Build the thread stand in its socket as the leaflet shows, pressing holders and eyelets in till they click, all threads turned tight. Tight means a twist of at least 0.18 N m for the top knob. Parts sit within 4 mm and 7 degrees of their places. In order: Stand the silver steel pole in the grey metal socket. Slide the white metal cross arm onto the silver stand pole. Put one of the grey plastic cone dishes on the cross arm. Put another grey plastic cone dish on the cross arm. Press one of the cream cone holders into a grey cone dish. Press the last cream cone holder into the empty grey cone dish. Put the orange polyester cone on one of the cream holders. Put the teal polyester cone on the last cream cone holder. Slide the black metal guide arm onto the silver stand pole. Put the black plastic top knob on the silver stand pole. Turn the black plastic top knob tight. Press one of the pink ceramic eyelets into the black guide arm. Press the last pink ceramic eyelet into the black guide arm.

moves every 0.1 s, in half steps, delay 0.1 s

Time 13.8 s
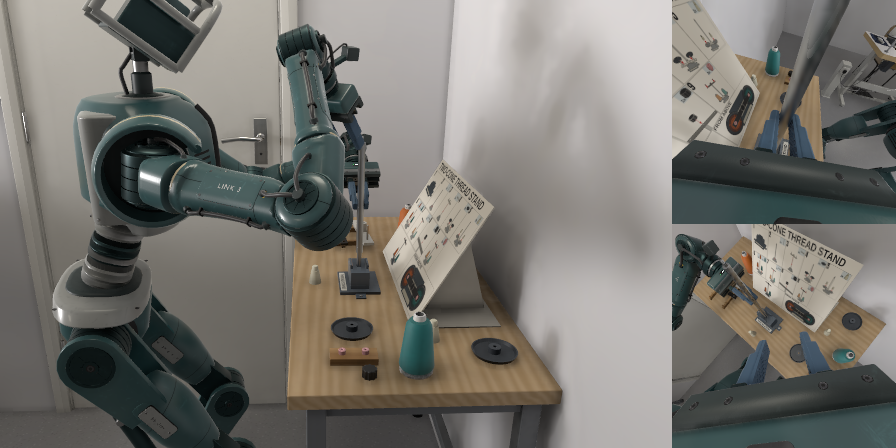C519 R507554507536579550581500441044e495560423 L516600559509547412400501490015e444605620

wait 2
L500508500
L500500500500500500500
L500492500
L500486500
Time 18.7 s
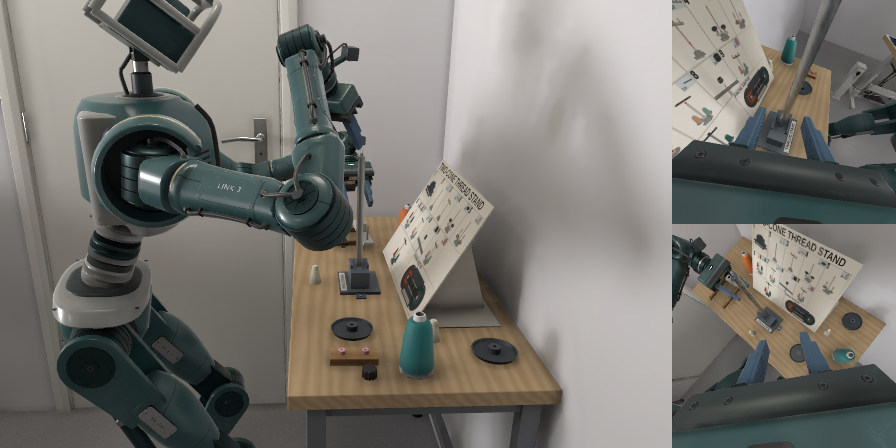C519 R507554507536579550581500441044e495560423 L516605579522549416403498474050e436604628

L510546612511452507500e436502530
L509548610511452507500
L509546610509452508500
L509544610509452508500
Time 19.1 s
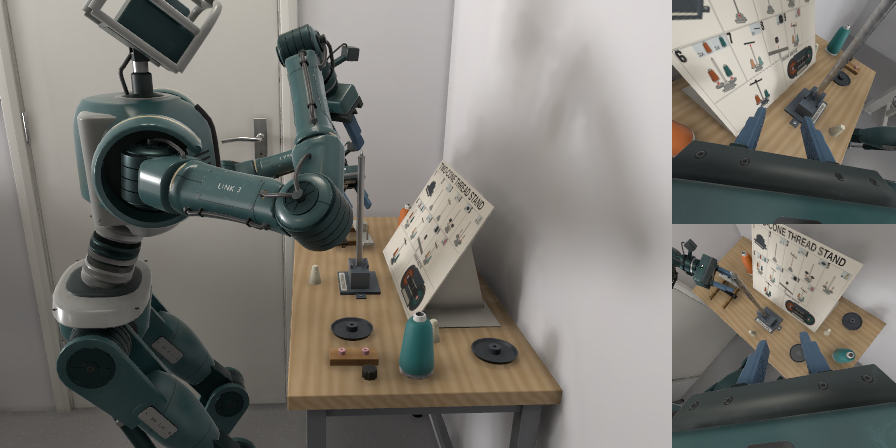C519 R507554507536579550581500441044e495560423 L518615602546557431418497442050e422604634

L509546613511452507500
L507546614511452507500
L506544610509454508500
L504540601508458506500
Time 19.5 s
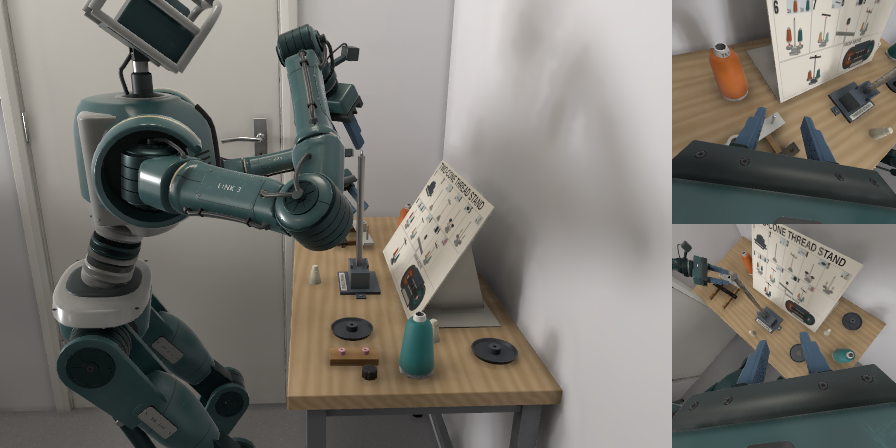C519 R507554507536579550581500441044e495560423 L519624626563563455443497418050e413602638

L503532581507466505500e486500502
L502522556505476503500e493502498
L502512530504486502500
hold
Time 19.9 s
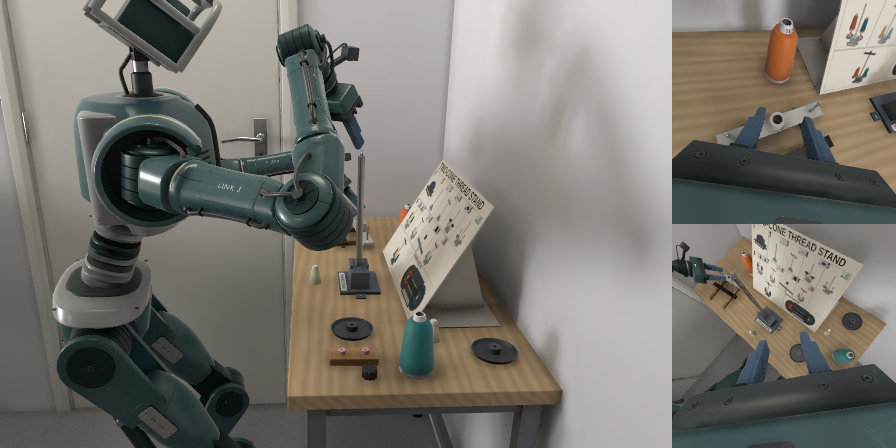C519 R507554507536579550581500441044e495559423 L520630641569567472463499407050e410601639

L500502503
hold
hold
L503512497
L507524496
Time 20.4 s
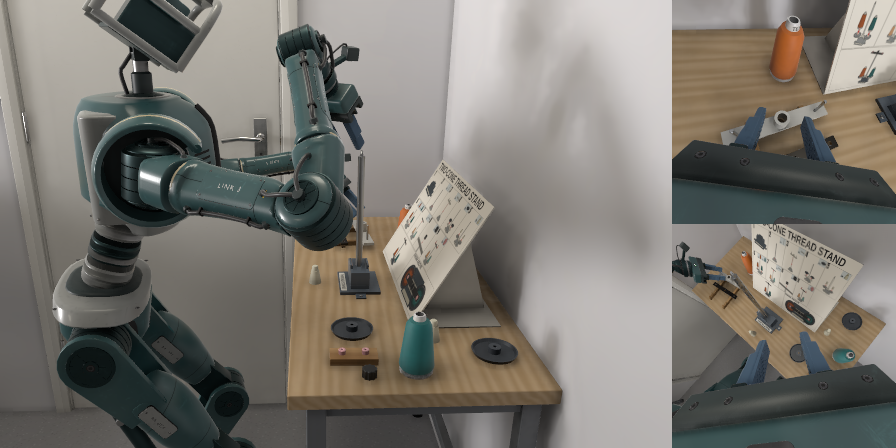C519 R507554507536579550581500441044e495559423 L520631642569567473464500407050e409601639

L510540494
L513546494
L510542494
L509530498
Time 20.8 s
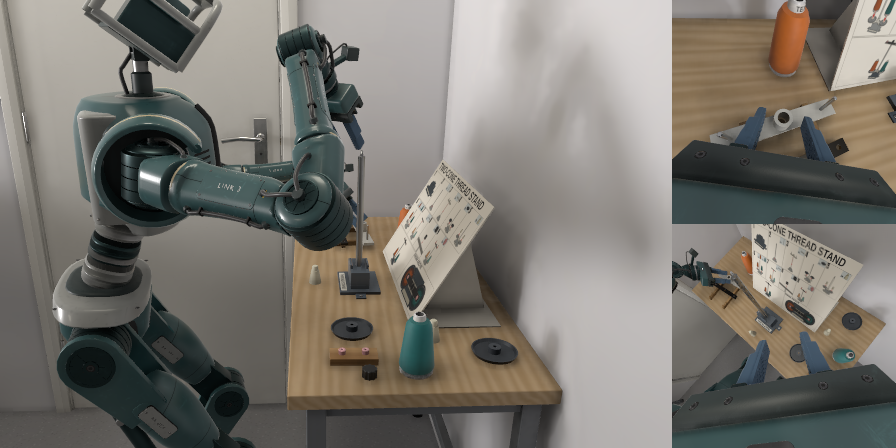C519 R507554507536579550581500441044e495559423 L522639641569567473464500407050e411604637

L504516499
hold
hold
L500498500500500500460
L500500500500500500460
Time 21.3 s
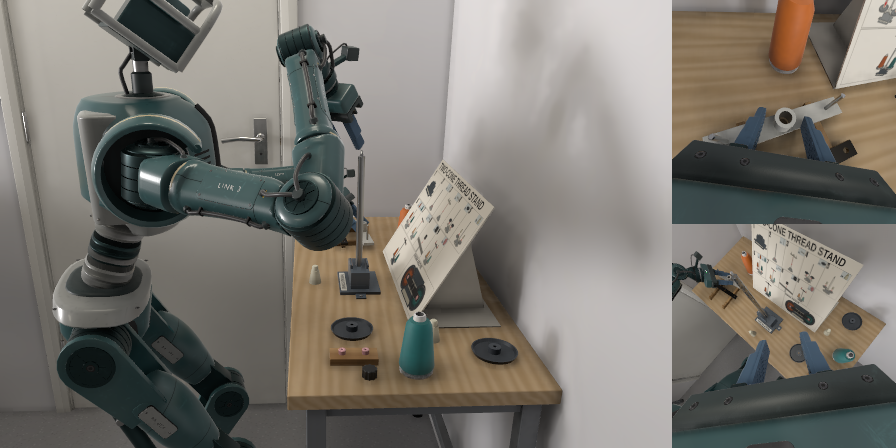C519 R507554507536579550581500441044e495559423 L523642641569567473464500407050e413605635

L500500500500500500460
L500500500500500500460
hold
hold
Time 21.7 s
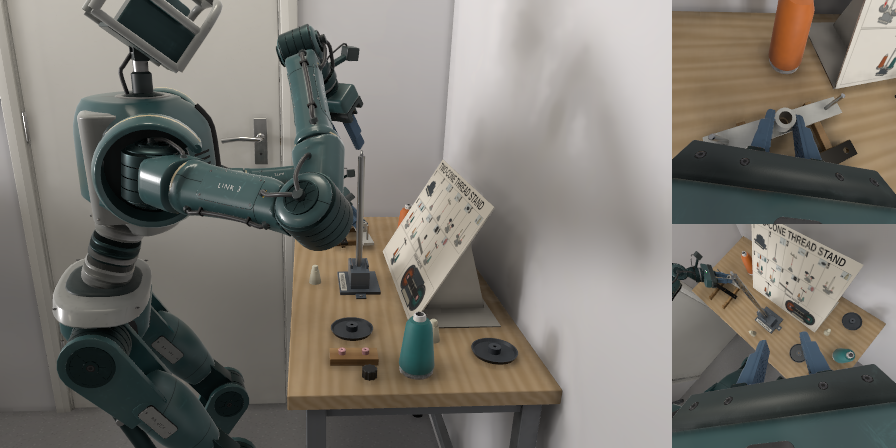C519 R507554507536579550581500441044e495559423 L523642641569567473464500407026e413605635

L500498500
L500488500
L499472498
L491450486
L481436469
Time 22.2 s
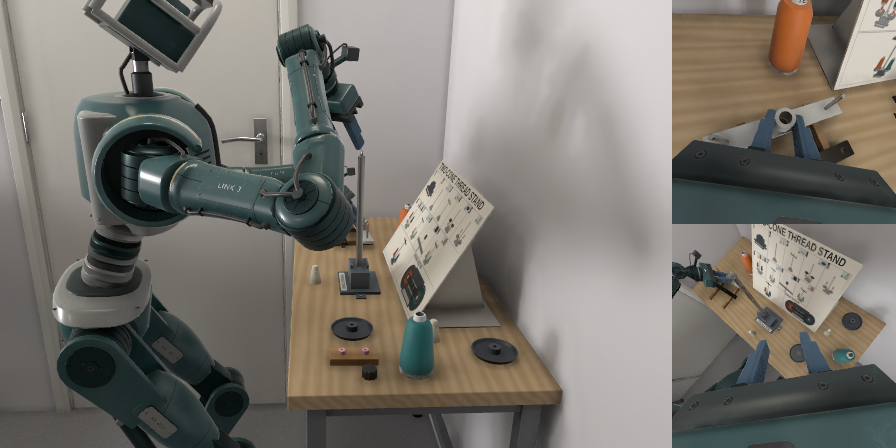C519 R507554507536579550581500441044e495559423 L523639641569568473464500407025e412605636

L468432449500502500500
L458432434e459482516
L454432426500504500500
L455432425
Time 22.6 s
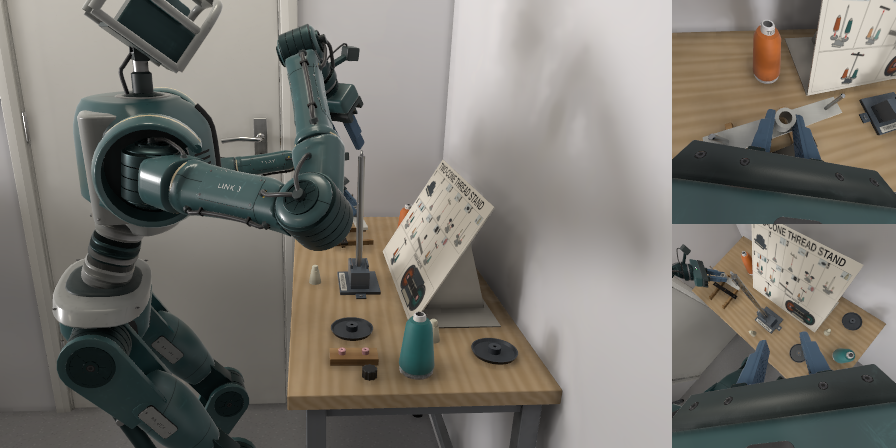C519 R507554507536579550581500441044e495559423 L517626631568568473463500407025e405600640

L460430427
L461430426497504500500
L464426426
L468426425500504500500
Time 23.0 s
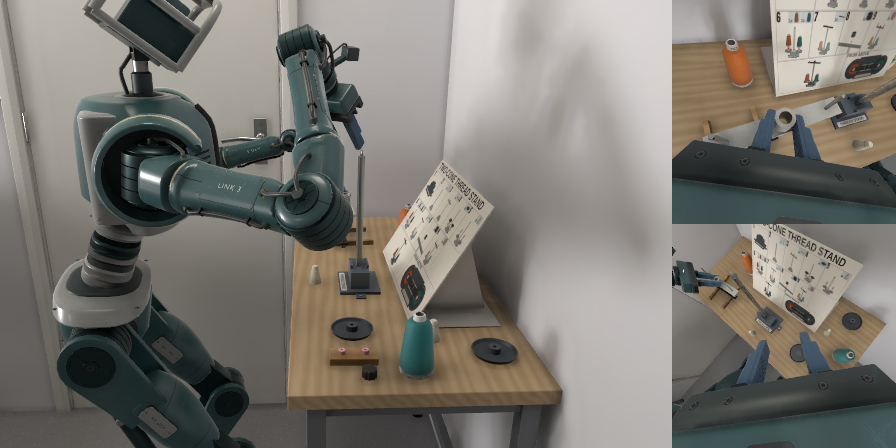C519 R507554507536579550581500441044e495559423 L508611615568568472461500408025e400595643

L475422427
L480424423500504500500
L492428418
L503430417499504498500
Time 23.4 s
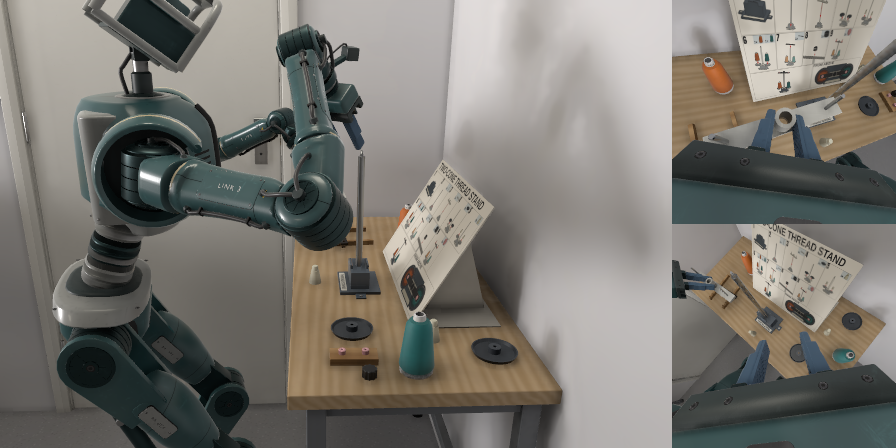C519 R507554507536579550581500441044e495559423 L502596599567568470459500409025e405592645

L510430416499506498500
L514430417
L516426419500504500500
L514420423
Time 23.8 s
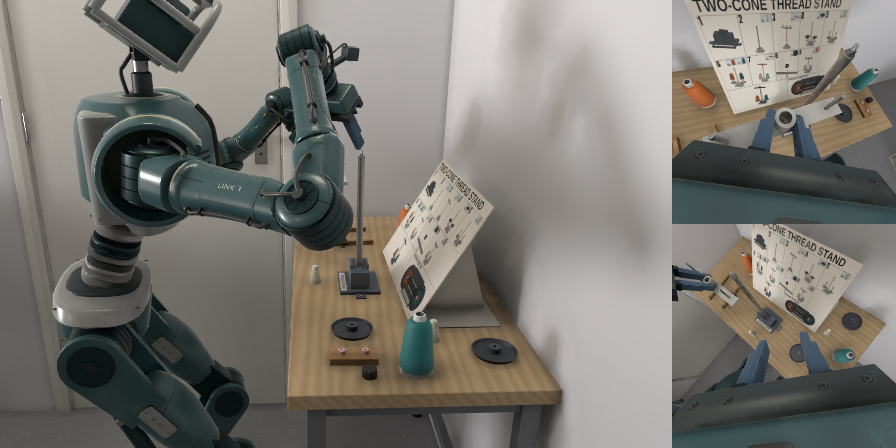C519 R507554507536579550581500441044e495559423 L504581582566568468457500410025e426591641

L511416429499502498500
L507416431499502498500
L507428437
L506446445500502500500e552442475
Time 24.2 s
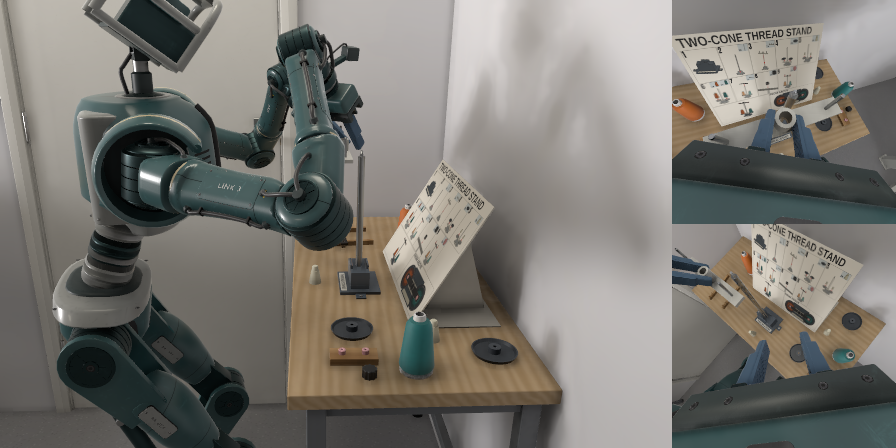C519 R507554507536579550581500441044e495559423 L507564567566568467455500411025e449582632

L504482468e519466495
L501510489499502498500
L500516500
hold
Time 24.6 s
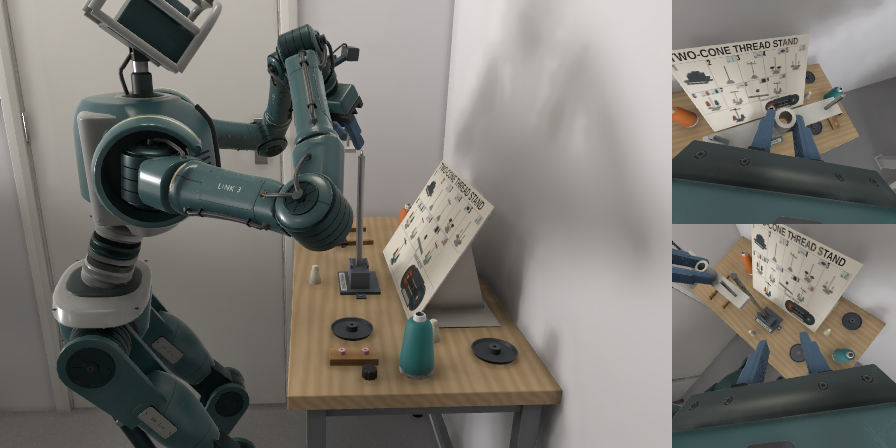C519 R507554507536579550581500441044e495560423 L508559559565568467454500411025e455575629

hold
L508500501
L518500503
L531502503
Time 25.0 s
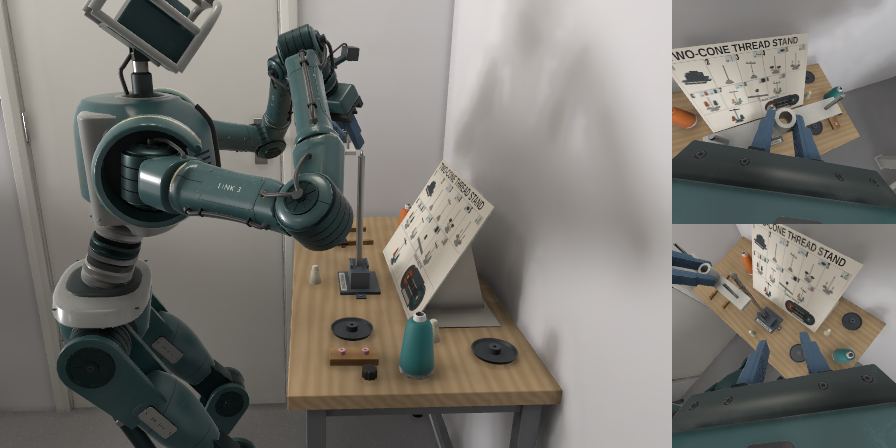C519 R507554507536579550581500441044e495560423 L508560559566568466454500411025e455576629

L538502502500500500500
L535502502
L525502502
L514510501
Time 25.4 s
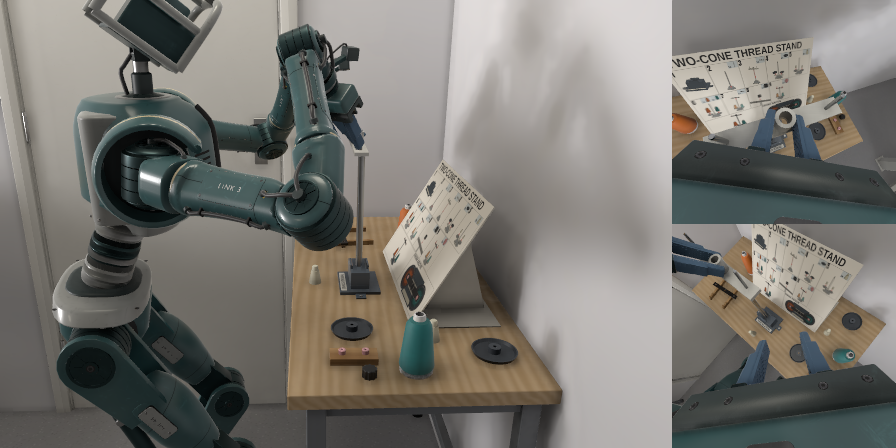C519 R507554507536579550581500441044e495560423 L515561560565568466454500411025e456576627

L503522500
L498526501
L498526501
L500522500
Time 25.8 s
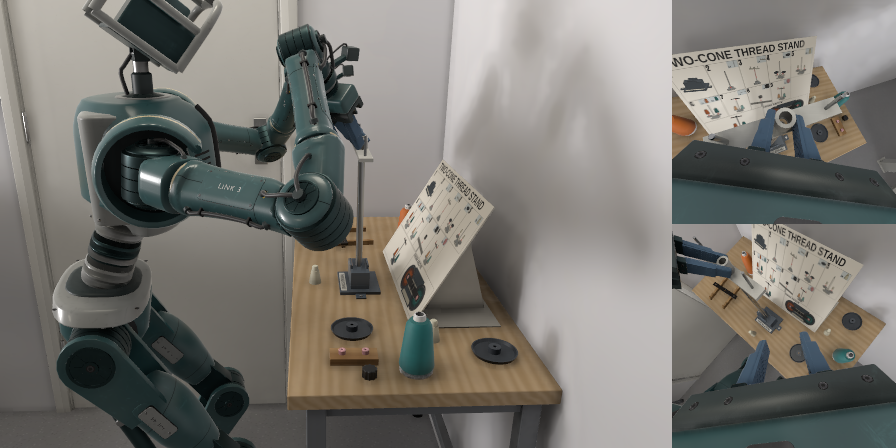C519 R507554507536579550581500441044e495560423 L517564560565568466454500411025e455578628

L500516500
L500508500
hold
hold
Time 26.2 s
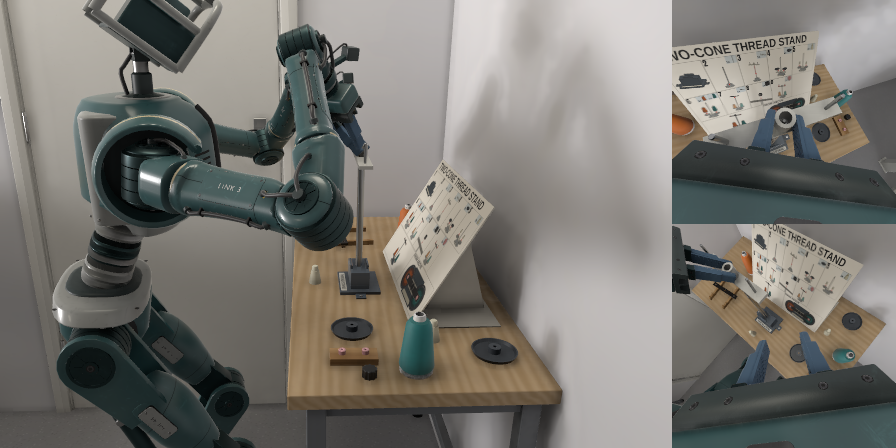C519 R507554507536579550581500441044e495560423 L517568560565568466454500411025e454580628

hold
L499510498
L499526498
L500552500
L501570502
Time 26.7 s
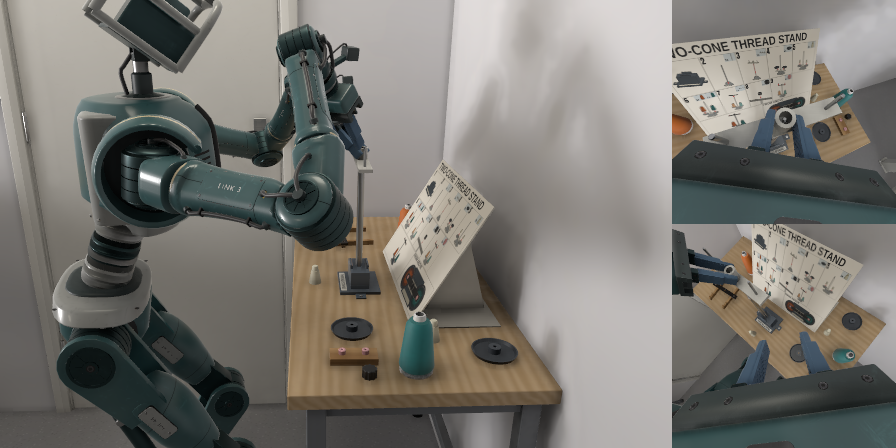C519 R507554507536579550581500441044e495560423 L517571560565568466454500411025e453582629

L500586500
L498594501
L498598501
L500596500
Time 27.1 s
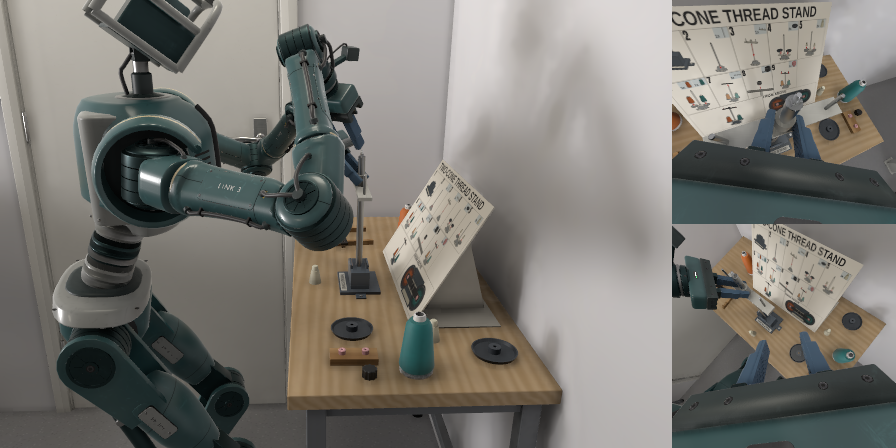C519 R507554507536579550581500441044e495560423 L517588560565568466454500411025e445591630

L500596500
L498596501
L498596501
L498594501
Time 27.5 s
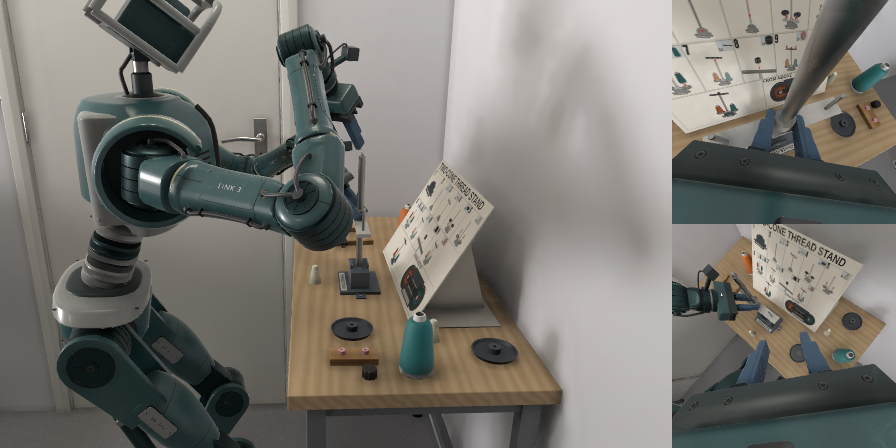C519 R507554507536579550581500441044e495560423 L517608560566567466454500411025e436600631

L499586498
L500576500
L500554500
L498536501
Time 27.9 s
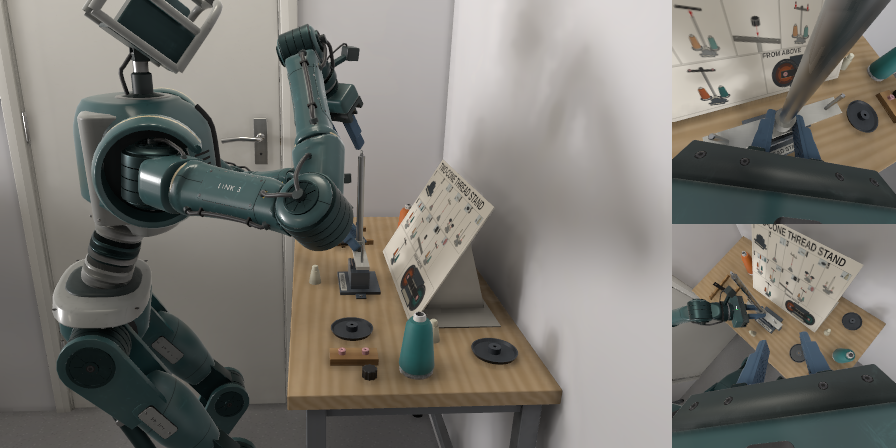C519 R507554507536579550581500441044e495560423 L517627560566567466454500411025e428607629

L497524500
L500520500
L500510500
hold
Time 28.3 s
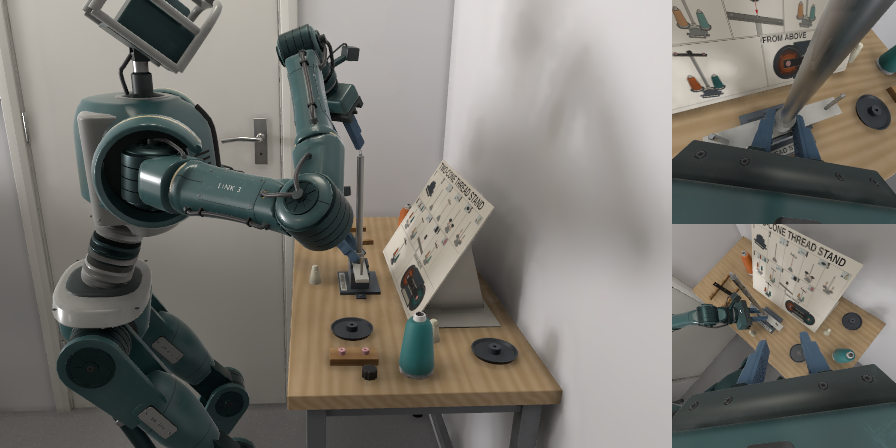C519 R507554507536579550581500441044e495560423 L517633560566567466454500411025e426609628

hold
R509510498500502500500 L500504500501500502525
R520524493500506500500
R539546488500512500500 L500500500
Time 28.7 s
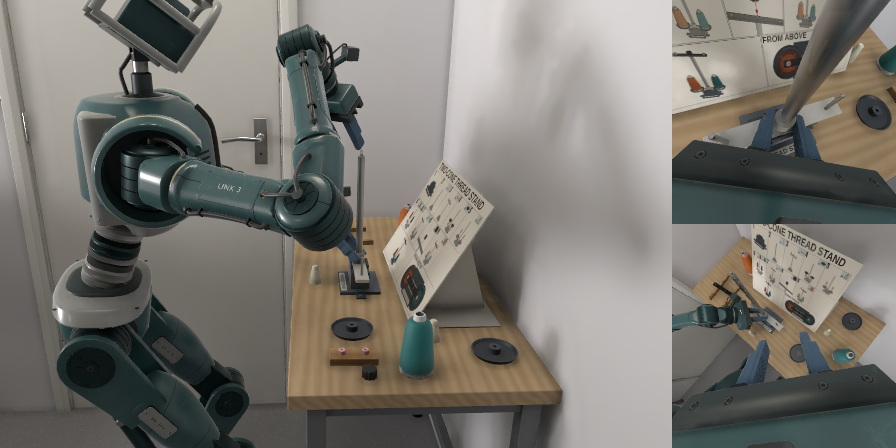C519 R508555507536579550581500441044e495560423 L517633560566567466454500411029e426609628

R554566483500518500500 L498498501
R566580479500520500500 L495492504
R572586476500522500500 L488484507
R573588475500522500500 L478470514
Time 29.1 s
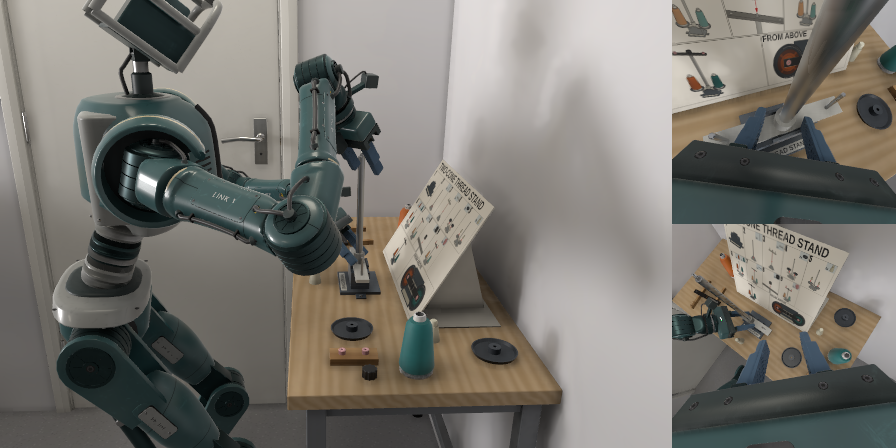C519 R518568504541579545574501432044e491567418 L517633560565568466454500411050e426609629

R574588477502522499500 L470458523501500504500
R573588478500524497500 L474446543506500513500
R573588475499524498500 L485442560511500519500
R573588475500524500500 L493446560512500524500
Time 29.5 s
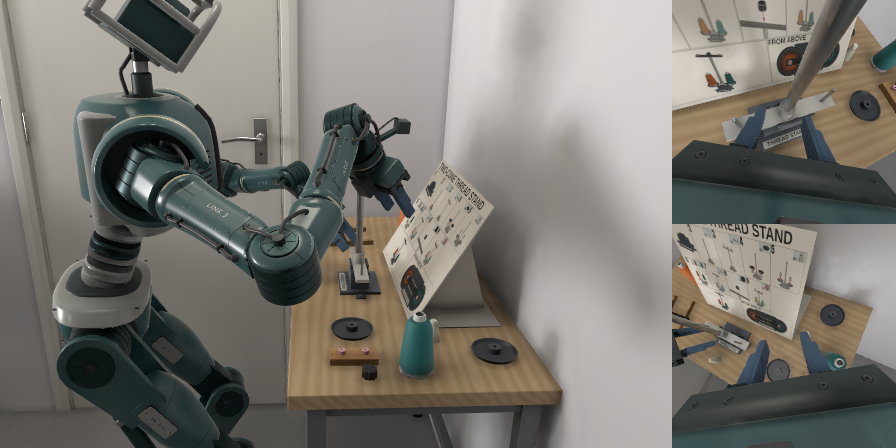C519 R534586499548579538562501421044e486575414 L512624565563571468455500411050e424603634

R574588477502522499500 L496456551511500522500
R573588478502522499500 L497468537507500515500
R572588476500524500500 L496480524505500509500
R572588476500524500500 L499492511
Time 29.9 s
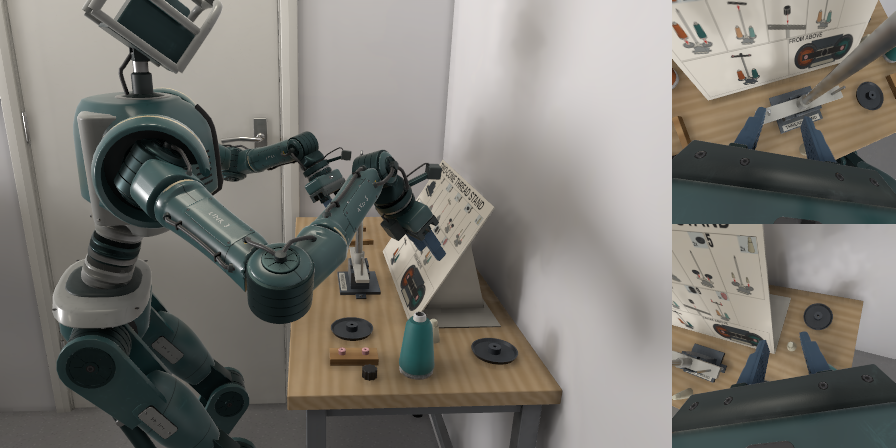C519 R549605495554579530548501412044e484582415 L510615576552581473454500411050e428594638

R573588478502524499500 L501498504
R573588478502524499500
R572586476500522497500
R567582478499522498500
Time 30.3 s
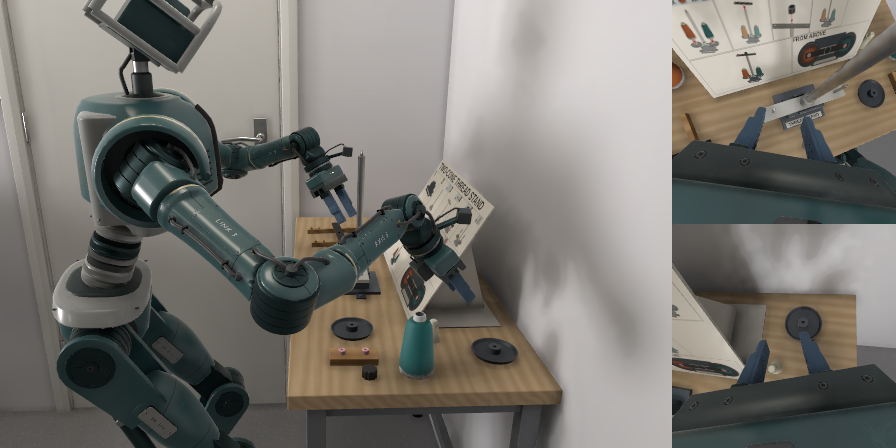C519 R564624490558579521532501405044e486589420 L510614578550582474454500411050e429593639

R560574481500520500500
R545554488502514499500
R529534491502510499500
R513514497
